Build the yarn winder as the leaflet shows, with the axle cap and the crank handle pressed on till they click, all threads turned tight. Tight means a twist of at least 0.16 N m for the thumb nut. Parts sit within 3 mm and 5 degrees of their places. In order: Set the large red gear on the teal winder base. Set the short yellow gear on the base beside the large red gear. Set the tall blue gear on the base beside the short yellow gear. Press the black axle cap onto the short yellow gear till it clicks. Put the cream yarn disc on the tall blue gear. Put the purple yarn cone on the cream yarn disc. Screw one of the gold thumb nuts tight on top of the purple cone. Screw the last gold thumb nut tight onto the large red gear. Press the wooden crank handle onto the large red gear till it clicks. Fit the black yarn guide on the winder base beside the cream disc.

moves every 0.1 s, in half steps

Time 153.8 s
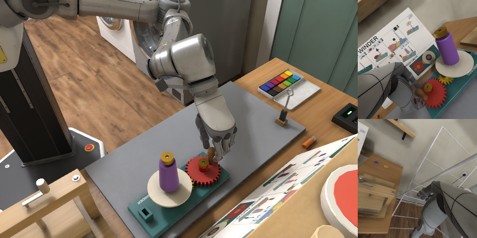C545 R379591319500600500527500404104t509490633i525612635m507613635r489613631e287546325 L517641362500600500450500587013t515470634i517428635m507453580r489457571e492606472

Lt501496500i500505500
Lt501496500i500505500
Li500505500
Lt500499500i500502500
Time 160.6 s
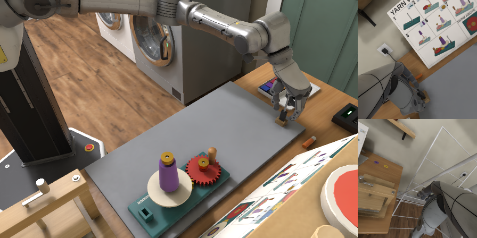C545 R379591319500600500527500404104t509490633i525612635m507613635r489613631e286546325 L572648402500600500436500577022t514476634i516423635m507453580r489457571e491604480

Lt500498500i500501500
Lt501495500i500505500
hold
Lt501496500i500505500
Lt501496500i500505500
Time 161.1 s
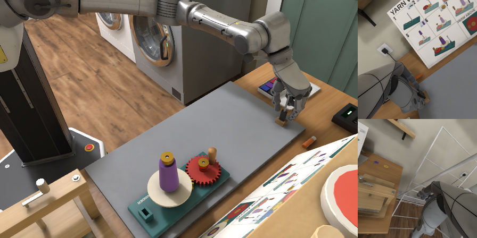C545 R379591319500600500527500404104t509490633i525612635m507613635r489613631e286546325 L572648402500600500436500577014t515471634i516428635m507453580r489457571e491604480

Li500505500
Lt501496500i500505500
Lt500496500i500505500
Lt501496500i501505500
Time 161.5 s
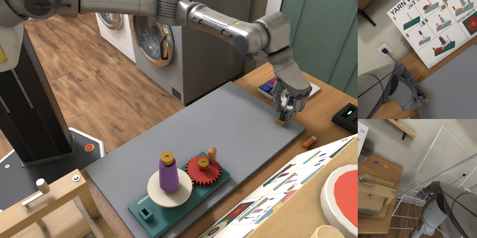C545 R379591319500600500527500404104t509490633i525612635m507613635r489613631e286546325 L572648402500600500436500577006t516466634i517434636m507453580r489457571e491604480

Lt501496500i501505500
Lt501496500
Lt501494498i501507497m500500499
L496494501t501487496i502514495m500500497r500500497
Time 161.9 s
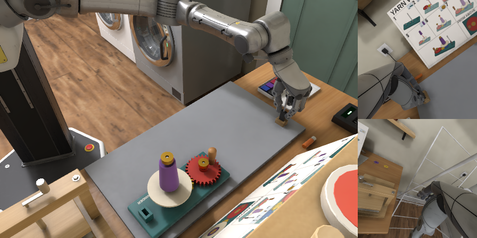C545 R379591319500600500527500404104t509490633i525612635m507613635r489613631e286546325 L572648402500600500436500577004t516465634i517436636m507453580r489457571e491604480

L496476501t502481493i503520492m500500496
L492452498t502481493r500500497
L473430484t502481493m500500497r500500497
L450418466t502481494m500500497r500500497
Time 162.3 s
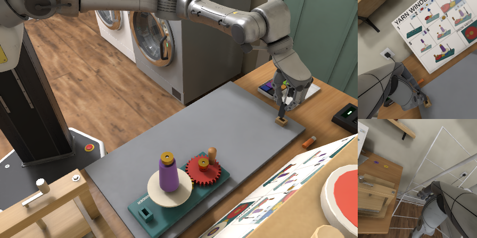C545 R379591319500600500527500404104t509490633i525612635m507613635r489613631e286546325 L570640400500600500436500577002t516464634i517437635m507453576r489457567e491601481

L436420455500500500500t502481494m500500497r500500497
L431424452t502481494m500500497r500499497
L428428449t502481494m500500497r500499497
L428428449t502481493m500500497r500499497
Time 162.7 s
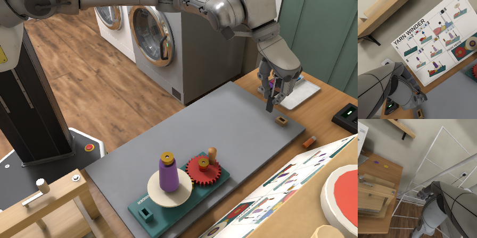C545 R379591319500600500527500404104t509490633i525612635m507613635r489613631e286546325 L554622388501600500436500577003t516464634i517437635m507453572r489456563e492595481

L426430446t502481493m500500497r500499498
L426430446t502481493m500500497
L424432446t502481493m500499498r500498499e510448476
L424436446t501481494m500499498e508444473
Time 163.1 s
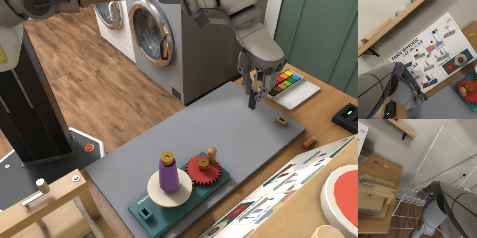C545 R379591319500600500527500404104t509490633i525612635m507613635r489613631e287546325 L539608376501600500436500577003t516463634i517437635m507452569r489454561e494586477

L422438445t501482494
L421440443t501482493
L421444443t501481493
L419446441t501481493
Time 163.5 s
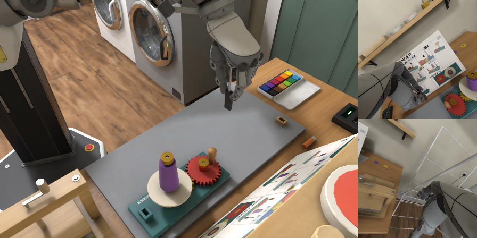C545 R379591319500600500527500404104t509490633i525612635m507613635r489613631e287546325 L522596363501600501436500577003t516463634i517437635m507452568r489453561e496573469

L419450441t501481494
L417456440498500502500t501481494
L414468437t501481494
L412478435t501481493
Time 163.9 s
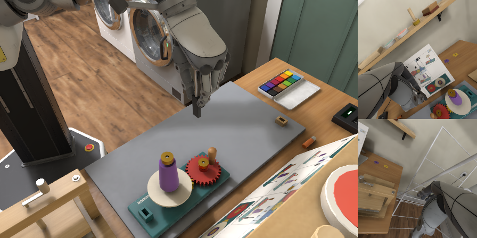C545 R379591319500600500527500404104t509490633i525612635m507613635r489613631e287546325 L505588350500600500436500577003t516463634i517437635m507452568r489453561e497570455

L410494435498500500500t501481493
L412512437t501481493
L421540443t501481493
L431562452t501481493
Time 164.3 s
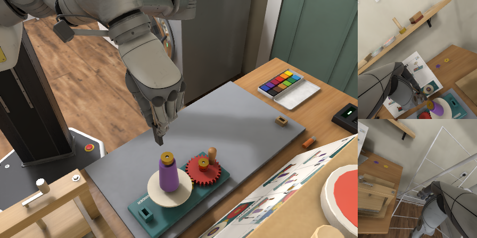C545 R379591319500600500527500404104t509490633i525612635m507613635r489613631e287546325 L487594336501600500436500577003t516463634i517437635m507452568r489453561e497578435

L445582463t501482493
L459594472t501482493
L471602481t501481494
L478606487t501481494
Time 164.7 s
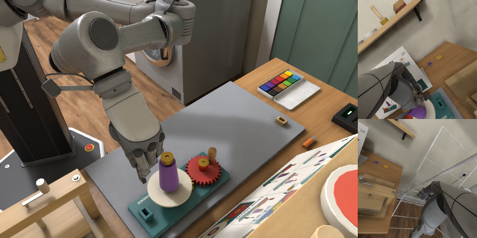C545 R379591319500600500527500404104t509490633i525612635m507613635r489613631e287546325 L480615330500600500436500577003t516463634i517437635m507452568r489453561e495590429

L485608493t501481494
L491604496t501481493
L494584499t501481493
L496560501t501481493
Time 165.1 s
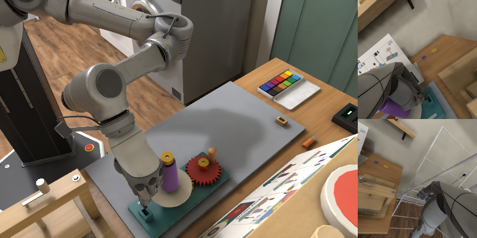C545 R379591319500600500527500404104t509490633i525612635m507613635r489613631e287546325 L478634329500600500436500577003t516463634i517437635m507452568r489453561e493602431

L498530502t501481493
Lt501482493
L498496502t501482493
Lt501481494
Lt501481494
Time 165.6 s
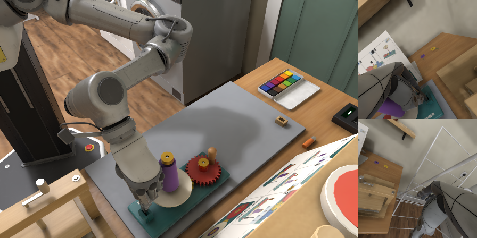C545 R379591319500600500527500404104t509490633i525612635m507613635r489613631e287546325 L478638329500600500436500577003t516463634i517437635m507452568r489453561e493605431

L500500500498500500500t501481494
L502502500496500499500t501481493
L500506502t501481493
L498508502t501481493
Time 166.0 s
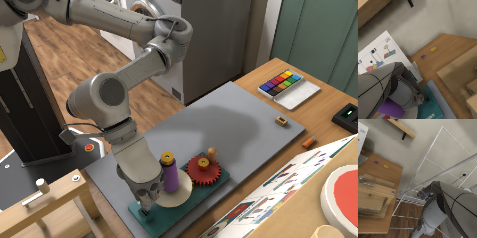C545 R379591319500600500527500404104t509490633i525612635m507613635r489613631e287546325 L479639329501600498436502577003t516463634i517437635m507452568r489453561e493605432

L498510502t501481493
L498508502t501482493
L498508502t501482493
L498508502t501481494
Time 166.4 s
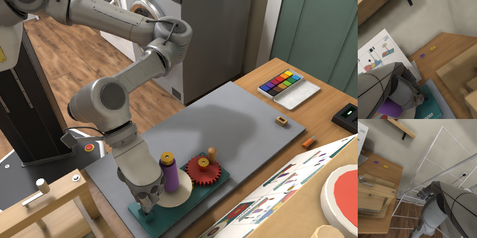C545 R379591319500600500527500404104t509490633i525612635m507613635r489613631e287546325 L479641329501600498436502577003t516463634i517437635m507452568r489453561e492607433

L498510502t501481494
L498510502t501481494
L498508502t501481493
L498508502t501481493
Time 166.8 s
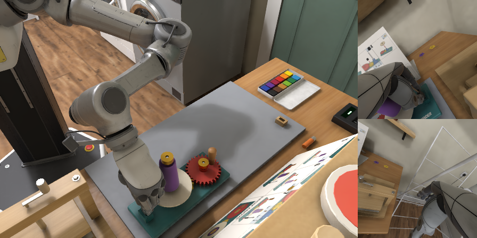C545 R379591319500600500527500404104t509490633i525612635m507613635r489613631e287546325 L479644329501600498436502577003t516463634i517437635m507452568r489453561e492608433

Lt501481493
Lt501481493
Lt501482494
Lt501482494
Lt501486496i503515495
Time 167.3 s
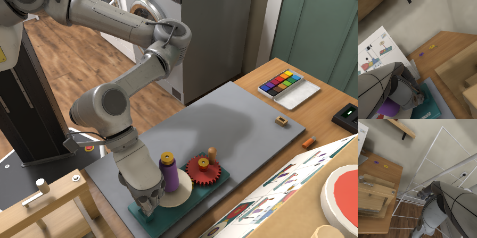C545 R379591319500600500527500404104t509490633i525612635m507613635r489613631e287546325 L479645329501600498436502577003t516463634i517437635m507452568r489453561e492608433

L498498502t500495499i501505499
L498496502t500500499i500499500
Lt500501500
L498496502
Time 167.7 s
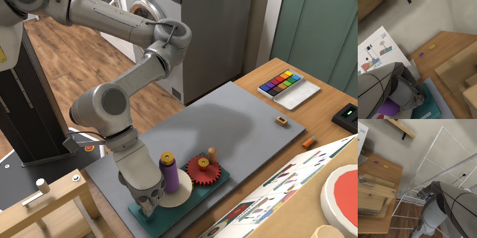C545 R379591319500600500527500404104t509490633i525612635m507613635r489613631e287546325 L479644329501600498436502577005t516465634i517435636m507452568r489453561e492608433

L498486502t500501500i500500499
L498474502t499502500i499497500
L498462502t499507500i499492500m500501503r500501503e506480491
L498456502t498510500i499489500m500501505r500501506e507476489
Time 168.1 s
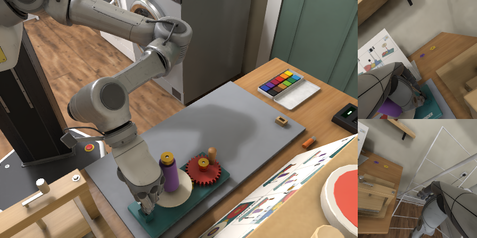C545 R379591319500600500527500404104t509490633i525612635m507613635r489613631e287546325 L479640329501600498436502577010t516468634i517432635m507452568r489454561e493606432

L498448502i500490500m500503506r500501506e505474487
L498442502m499500507r500501506
L498446502i500498500m499500507r500502505
L500448502
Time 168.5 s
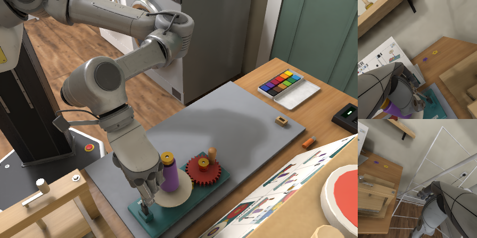C545 R379591319500600500527500404104t509490633i525612635m507613635r489613631e287546325 L479629329501600498436502577022t514476634i516422635m507453577r489456569e494600431

L498436510r500501502
L497422522m500499502
L497426549
L496438571
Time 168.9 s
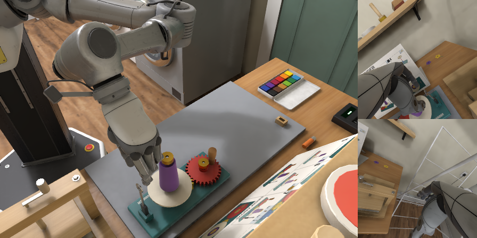C545 R379591319500600500527500404104t509490633i525612635m507613635r489613631e287546325 L478615334501600498436502577023t514476634i516422635m507453580r489457571e496592433

L497452585
L496460591e512438585
L498468592e507432596
L498478590
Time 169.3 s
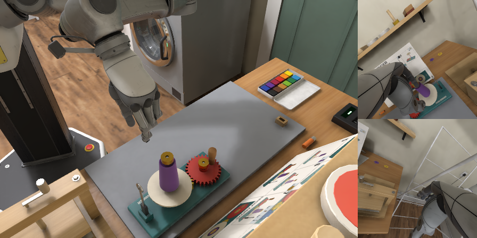C545 R379591319500600500527500404104t509490633i525612635m507613635r489613631e287546325 L478606352501600497436503577023t514476634i516422635m507453580r489457571e498579452

L497496569
L497510542
L498510520
hold
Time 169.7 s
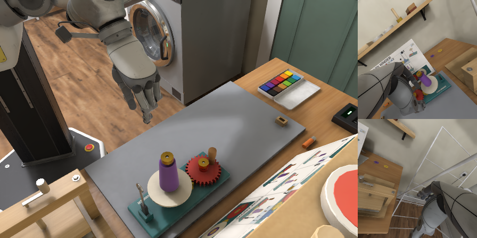C545 R379591319500600500527500404104t509490633i525612635m507613635r489613631e287546325 L477607362501600498436502577023t514476634i516422635m507453580r489457571e497572465

hold
hold
hold
hold
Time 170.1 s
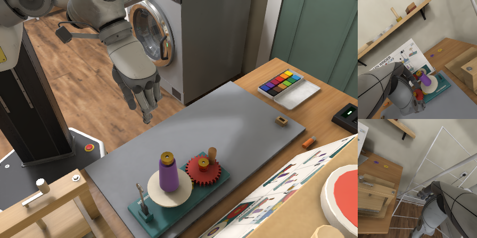C545 R379591319500600500527500404104t509490633i525612635m507613635r489613631e287546325 L477607363501600498436502577023t514476634i516422635m507453580r489457571e497571465

hold
hold
hold
hold
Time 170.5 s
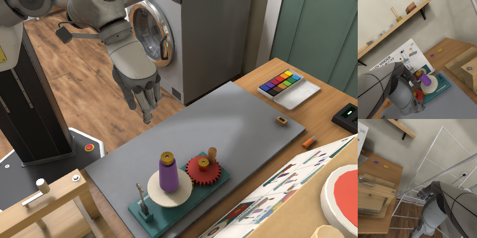C545 R379591319500600500527500404104t509490633i525612635m507613635r489613631e287546325 L478607363501600498436502577023t514476634i516422635m507453580r489457571e497571465

hold
hold
hold
hold
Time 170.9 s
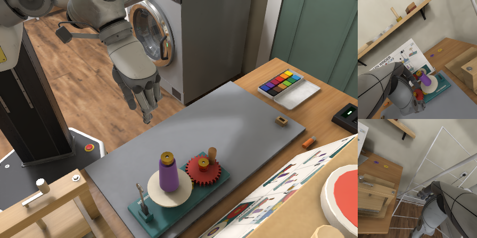C545 R379591319500600500527500404104t509490633i525612635m507613635r489613631e287546325 L477607363501600498436502577023t514476634i516422635m507453580r489457571e497571465

done
